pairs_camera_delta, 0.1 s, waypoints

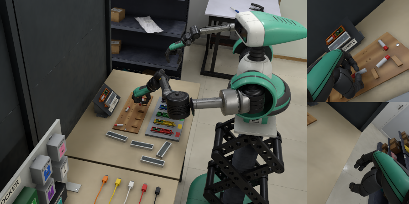R 122 -248 2087, -5 82 57, -97 -18 16, 40, tips 15 20 125, 24 75 126, 7 75 125, -10 41 66, -21 39 60. L -69 11 1840, -6 81 58, 97 18 -15, 0, tips 17 -35 106, 19 -56 108, 6 -44 65, -10 -41 58, -21 -40 52. Base. Camera 1946, 6 -82 -57

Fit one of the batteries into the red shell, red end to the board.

R: position x=+0 y=+0 z=-1 rotation rx=+0.3 ry=-0.5 rz=-0.4 thumb thumb_x=+0 thumb_y=+0 thumb_z=+0 index index_x=+0 index_y=+0 index_z=+0 middle middle_x=+0 middle_y=-1 middle_z=+1 ring ring_x=+0 ring_y=+0 ring_z=+0 little little_x=+0 little_y=+0 little_z=+0 | L: position x=+37 y=+29 z=-49 rotation rx=-1.7 ry=+20.5 rz=+14.2 grip=+1 thumb thumb_x=+0 thumb_y=-4 thumb_z=-2 index index_x=+0 index_y=+4 index_z=-2 middle middle_x=+0 middle_y=-1 middle_z=-1 ring ring_x=-1 ring_y=-1 ring_z=-1 little little_x=+0 little_y=+0 little_z=+0 | base forward=+0 left=+0 turn_left=+0.0
